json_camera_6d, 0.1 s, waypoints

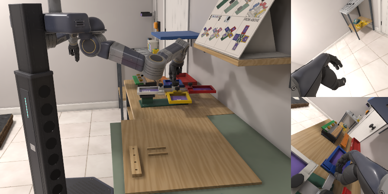R 161 -97 1633, 2 95 30, -13 -29 95, 17, tips 15 31 124, 24 62 125, 6 64 125, -10 40 60, -21 40 55. L -500 -275 2076, 2 95 30, 23 29 -93, 34, tips 15 -22 124, 24 -71 125, 6 -71 125, -10 -41 66, -21 -39 60. Base. Camera 517, -2 -95 -31
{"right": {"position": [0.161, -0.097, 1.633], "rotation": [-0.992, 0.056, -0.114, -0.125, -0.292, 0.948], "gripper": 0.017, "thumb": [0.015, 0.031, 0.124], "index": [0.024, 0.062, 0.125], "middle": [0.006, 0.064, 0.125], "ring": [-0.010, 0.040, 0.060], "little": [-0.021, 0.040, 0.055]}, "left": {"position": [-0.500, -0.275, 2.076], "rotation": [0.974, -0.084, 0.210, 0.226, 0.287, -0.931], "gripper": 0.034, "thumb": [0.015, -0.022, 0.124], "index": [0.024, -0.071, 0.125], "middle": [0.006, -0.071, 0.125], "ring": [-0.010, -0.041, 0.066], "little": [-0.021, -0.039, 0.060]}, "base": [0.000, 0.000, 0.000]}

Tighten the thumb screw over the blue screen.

{"right": {"position": [0.160, -0.097, 1.635], "rotation": [-0.898, -0.119, 0.423, 0.439, -0.281, 0.853], "gripper": 0.003, "thumb": [0.018, 0.058, 0.113], "index": [0.022, 0.049, 0.120], "middle": [0.005, 0.049, 0.118], "ring": [-0.010, 0.040, 0.058], "little": [-0.021, 0.041, 0.053]}, "left": {"position": [-0.500, -0.274, 2.077], "rotation": [0.976, -0.081, 0.201, 0.216, 0.287, -0.933], "gripper": 0.034, "thumb": [0.015, -0.022, 0.124], "index": [0.024, -0.071, 0.125], "middle": [0.006, -0.071, 0.125], "ring": [-0.010, -0.041, 0.065], "little": [-0.021, -0.039, 0.060]}, "base": [0.000, 0.000, 0.000]}
